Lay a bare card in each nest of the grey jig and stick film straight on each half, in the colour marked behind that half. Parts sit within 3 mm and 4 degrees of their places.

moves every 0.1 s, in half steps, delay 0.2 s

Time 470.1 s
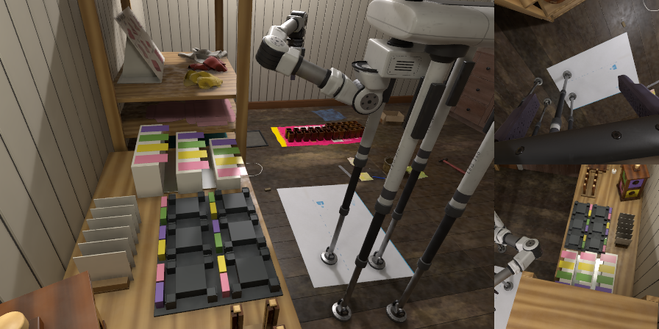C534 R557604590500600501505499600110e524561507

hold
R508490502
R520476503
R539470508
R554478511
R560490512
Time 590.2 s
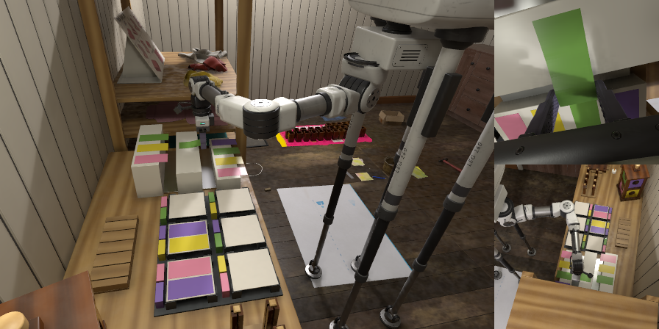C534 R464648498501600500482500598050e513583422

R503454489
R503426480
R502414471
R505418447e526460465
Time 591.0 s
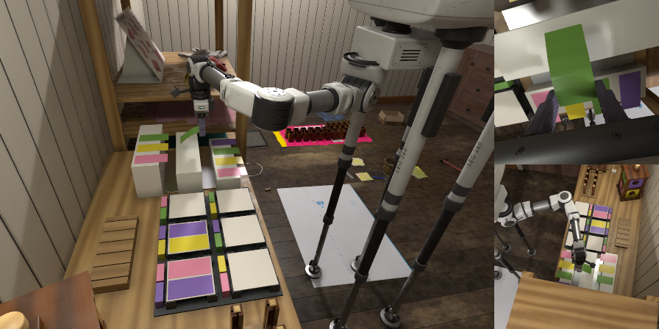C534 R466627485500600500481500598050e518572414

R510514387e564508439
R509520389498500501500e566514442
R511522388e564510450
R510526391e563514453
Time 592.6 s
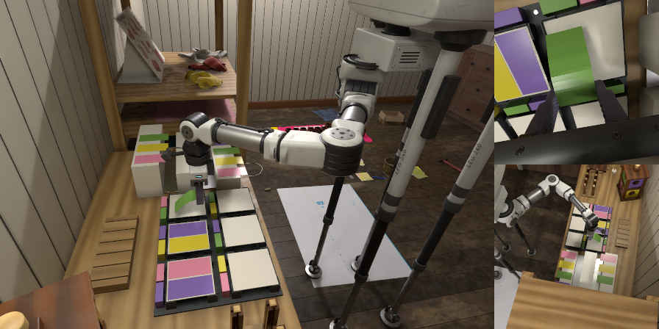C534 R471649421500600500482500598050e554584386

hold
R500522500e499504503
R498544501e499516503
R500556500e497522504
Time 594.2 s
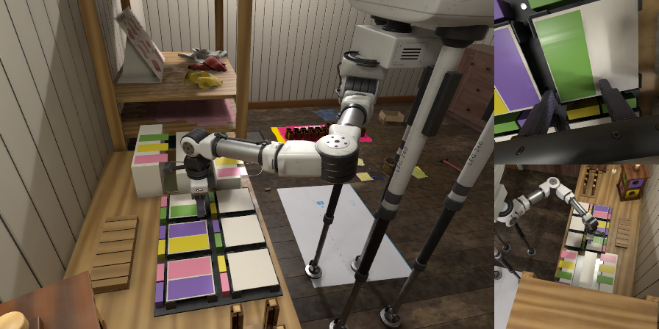C534 R471660422500600500482500598062e554589387

R495494537508500502500
R495502540510500501500
R494508531507500501500
R496514518
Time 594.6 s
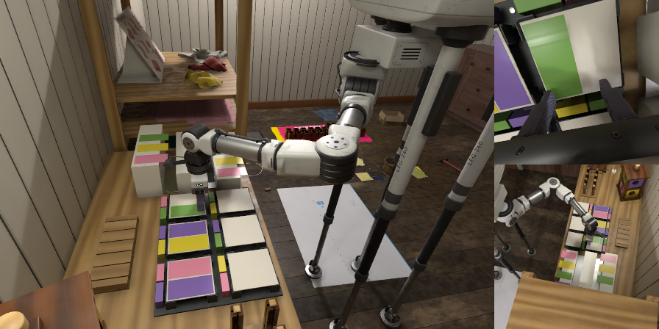C534 R470658428499600505482495598062e553590387

R497516506e497504502
R486510499e487496505
R468504493
R443502488501500502500
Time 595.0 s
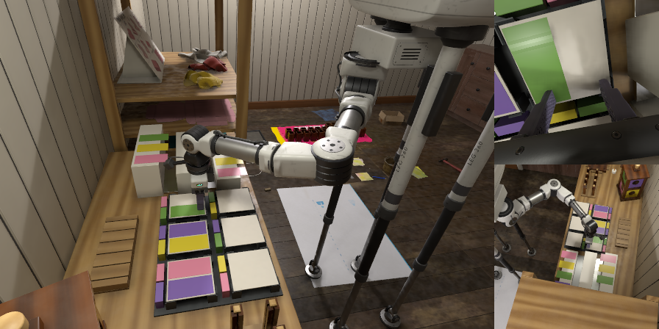C534 R469660430500600506481494598062e551591388

R426504487
R420502485
R426502487e446498535
R451502491
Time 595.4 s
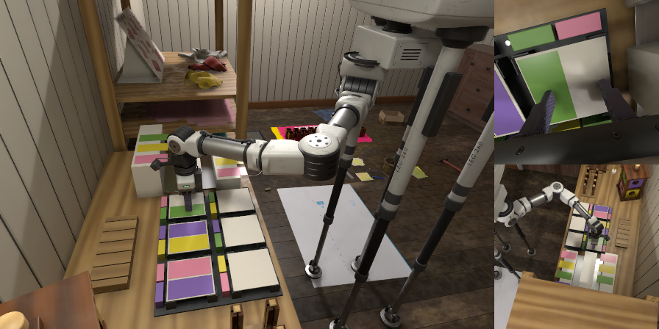C534 R459661428500600507481493598062e545591391

hold
hold
hold
R497480504
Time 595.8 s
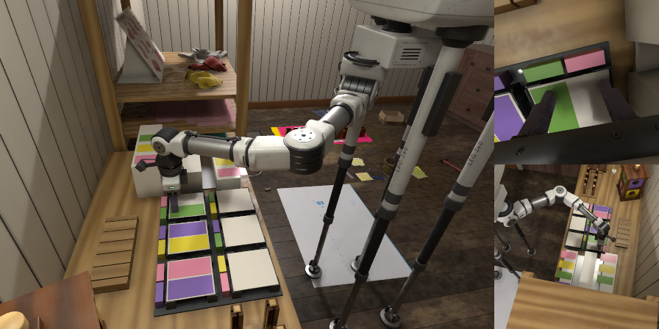C534 R451661426499600507481493598062e537591396

R496456509
R493424516
R493406520e488448502
R490394524
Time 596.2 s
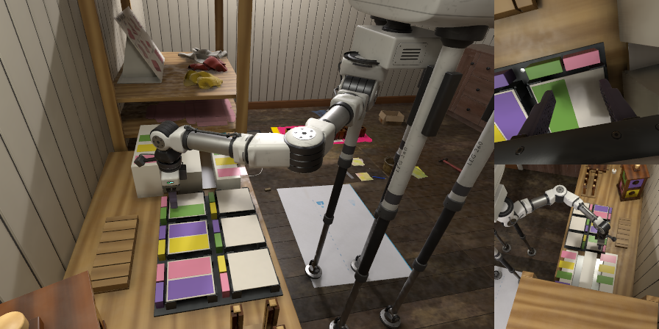C534 R450655427499600507481493598062e537589396

R486398533497500499500
R477422557495500498500
R466456579492500498500e444466547
R461488590492500498500e439480559
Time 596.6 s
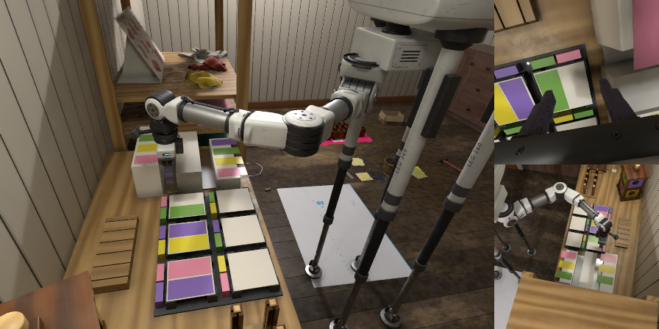C534 R447634434499600505481495598062e532577399

R460504589493500499500e442490560
R469514575e453506551
R474504556e467498539
R489506529e483504519
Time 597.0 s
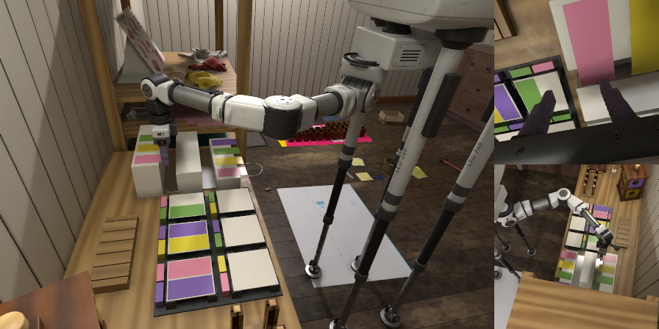C534 R439633451500600500481500598062e521575411

R494502510
hold
hold
hold
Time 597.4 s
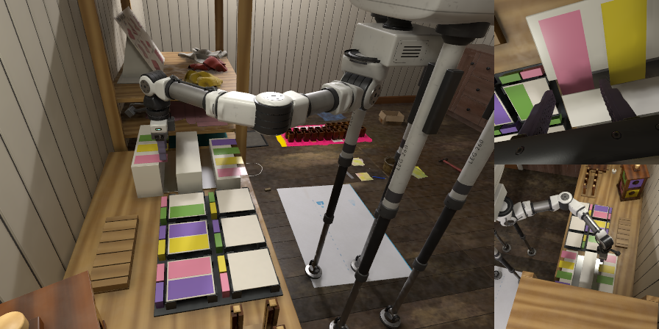C534 R438634455500600500481500598062e518575413

R503514501
R503528501499500498500
R500536500
R495528498
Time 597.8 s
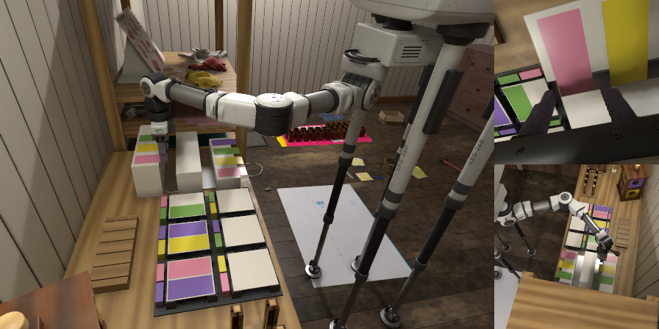C534 R438635455500600500481500598062e519576413

R497516499
hold
hold
R499500498500500500484
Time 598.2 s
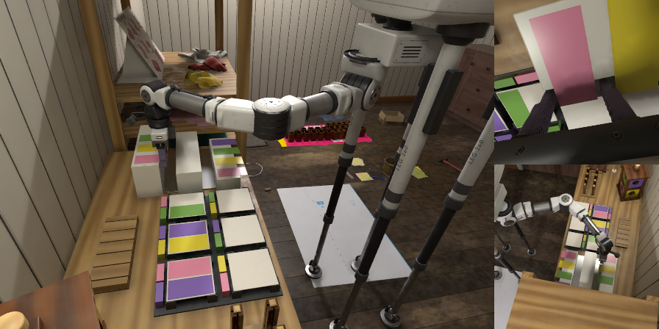C534 R438640455501600500481501598062e518579414

hold
R500500500
hold
hold
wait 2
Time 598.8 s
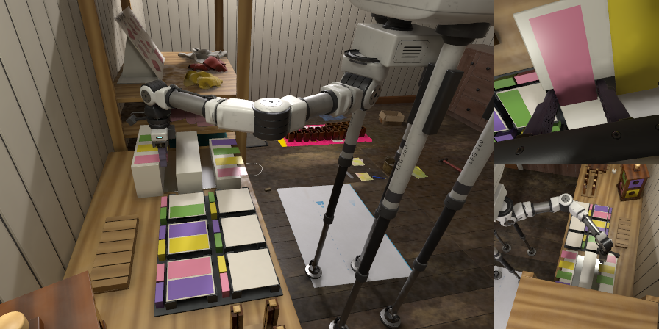C534 R438640455501600500481500598050e518579414

R500494500500500500495
R500490500
R500488500
hold
R500492500
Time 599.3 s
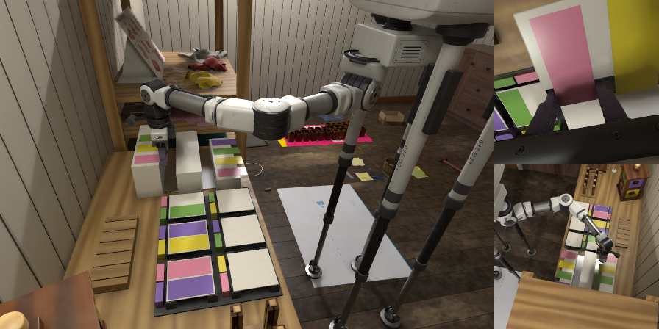C534 R438639455501600500481500598050e518579414

hold
hold
R503496501
R504496500
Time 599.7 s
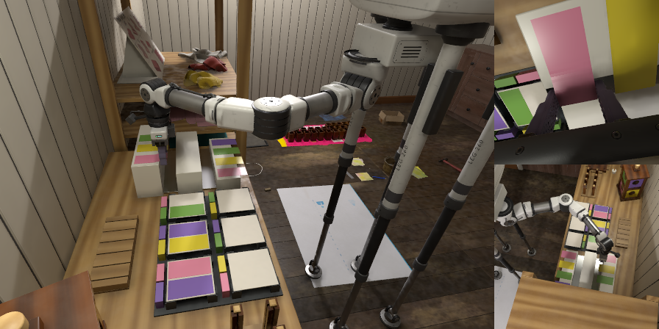C534 R438639455501600500481501598050e518578414

hold
R505498502
R504500503
hold
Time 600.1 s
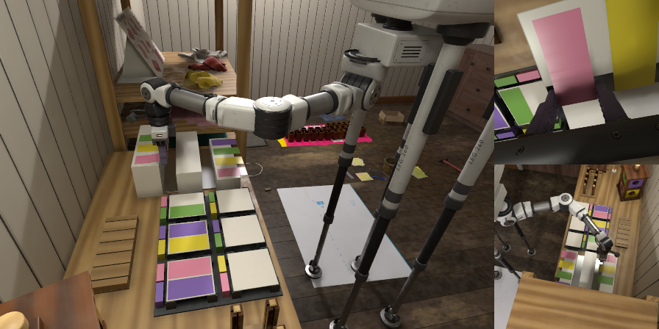C534 R438638455501600500481500598050e518578413

hold
hold
R500476500
R503448498
R518422487e513452486
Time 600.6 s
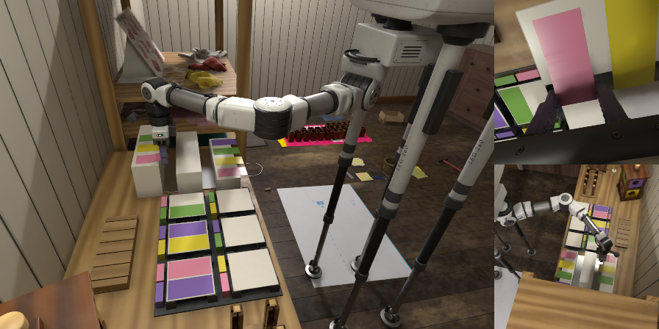C534 R439638455501600500481500598050e518578413

R538418474e528450468
R562432456
R581456443
R590498436
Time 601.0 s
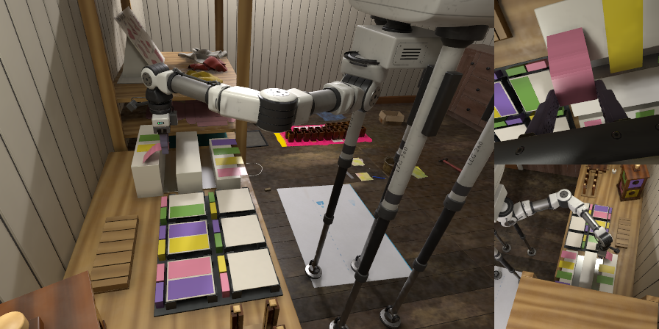C534 R442625453500600499481501598050e521571410

R586530440e584518430
R569570452e571532446
R551596464e552546462
R535608473500500500500e537554477
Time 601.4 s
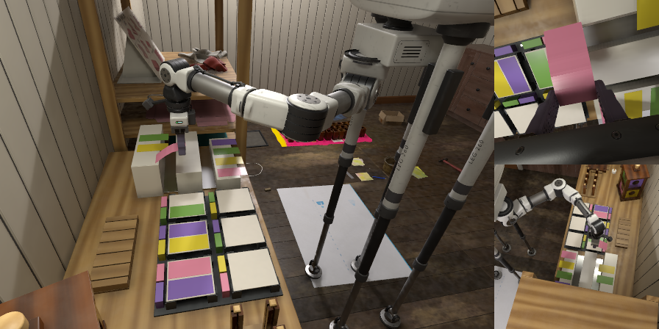C534 R460623440500600500481500598050e540572394

R525596479e531548482
R522582486e522544490
R513556490e515530494
R508532493e507512496
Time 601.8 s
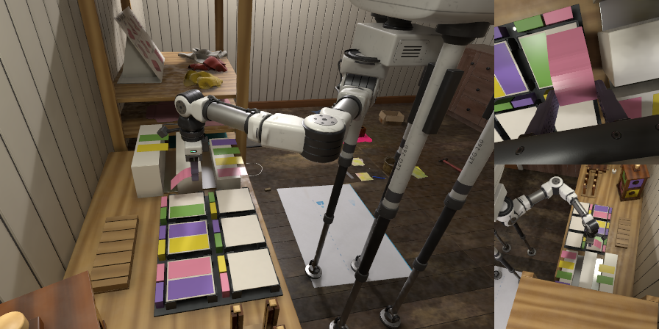C534 R467643435500600500481500598050e546582390

Re503506498
hold
hold
hold
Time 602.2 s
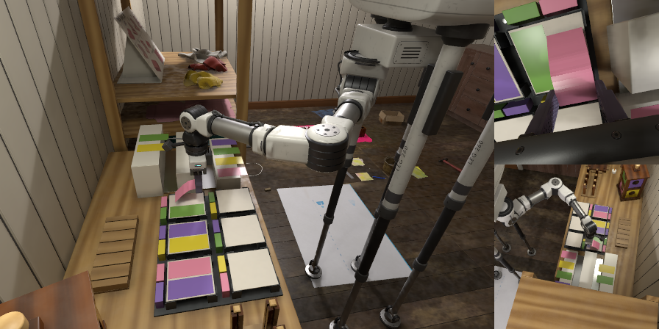C534 R468649434500600500481500598050e547584389

hold
R498522501
R498544501
R498558501
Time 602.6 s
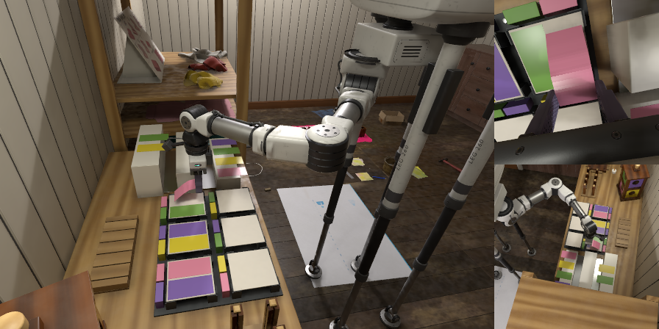C534 R468649434500600500481500598050e547584389

R498550501e497520504
R500534500
R500516500500500500512
hold
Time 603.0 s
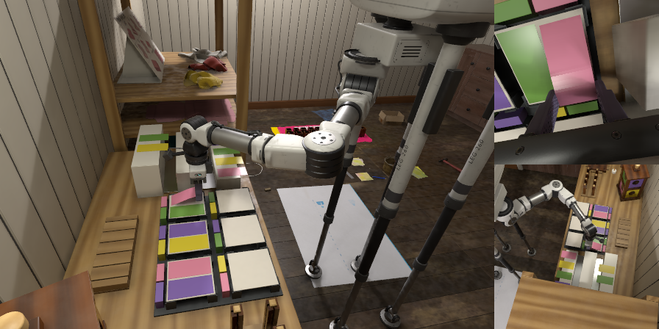C534 R468658435500600500481500598050e547589390

hold
hold
hold
hold
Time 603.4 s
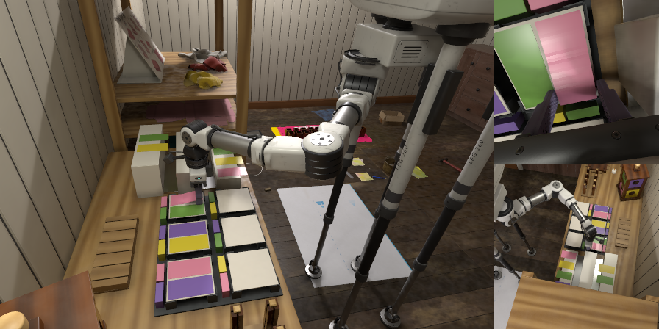C534 R468660435500600500481500598062e547589390

R501500497
R502492495
R503484489497500499500
R507484475495500498500
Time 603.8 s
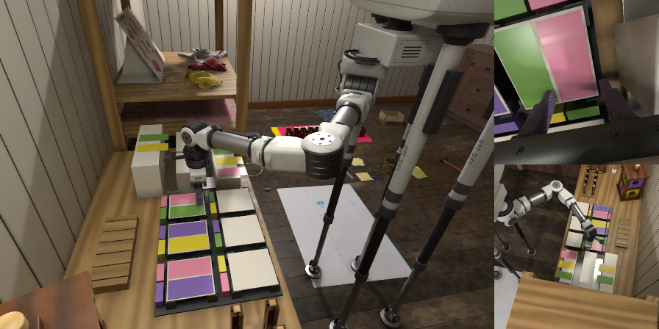C534 R468660434500600500481500598062e547589390

R510492465492500498500
R511502462492500498500
R508510470492500498500
R504514482
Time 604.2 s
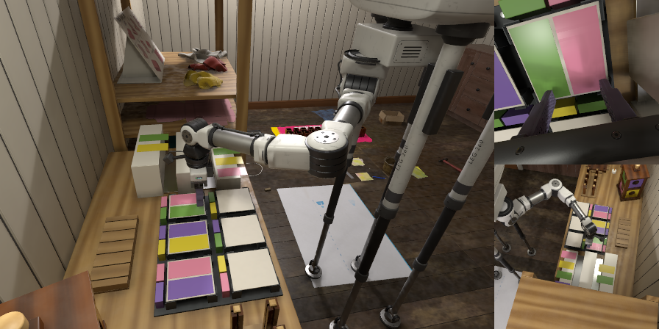C534 R470658429501600496481504598062e548588389

R498516492
R484510495
R468504495e479498512
R443502488e463498521
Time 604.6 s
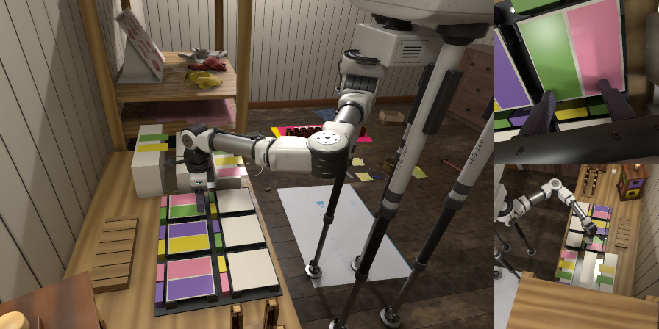C534 R470660426502600494482507598062e549588389

R428502486e448494529
R420502485
R425502485
R452502492
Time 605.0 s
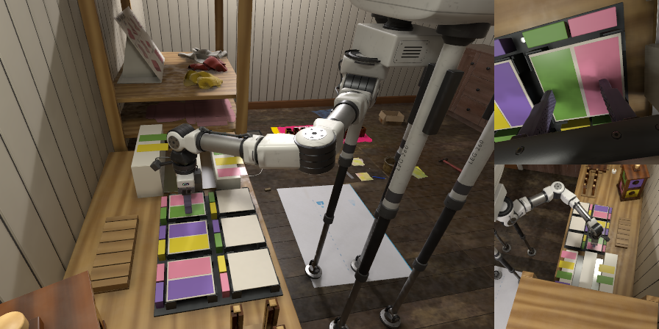C534 R457661423502600494482507598062e539587394

hold
hold
R499502498
hold
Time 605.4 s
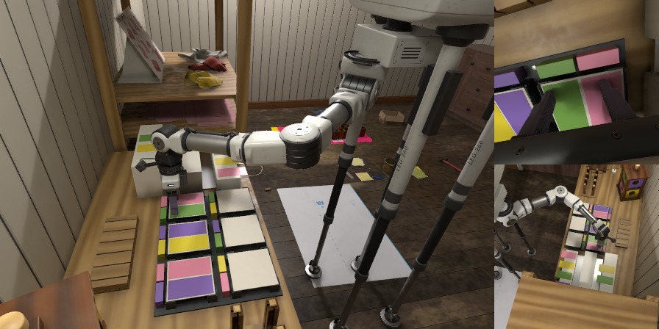C534 R451661422502600494482506598062e535588398

R503490501
R507470505
R515444515
R523424521501500502500e515456485
R539424533
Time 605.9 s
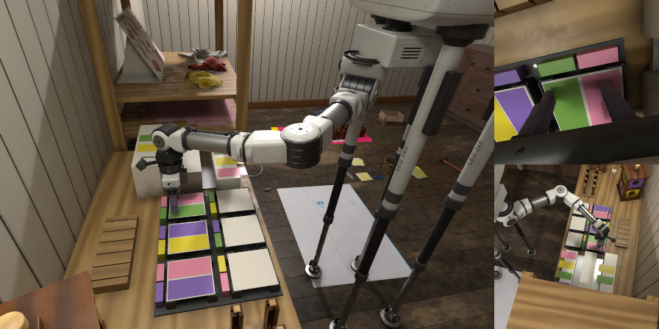C534 R452657423502600494481507598062e536586396

R557440548503500501500
R575466564504500500500
R583482570
R584494572503500498500e530500483
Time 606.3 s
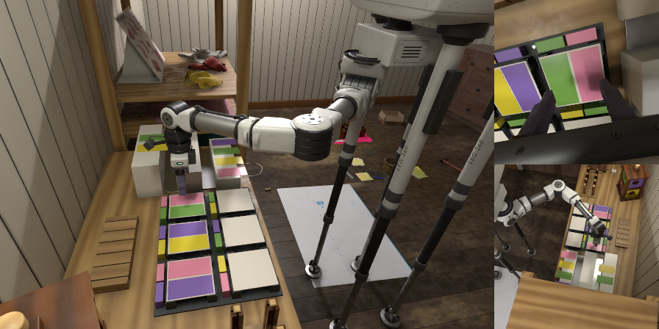C534 R459645429501600494481506598062e540580393

R584502572503500498500e524502486
R585508574504500500500e524502486
R587514573504500500500
R584510572504500500500
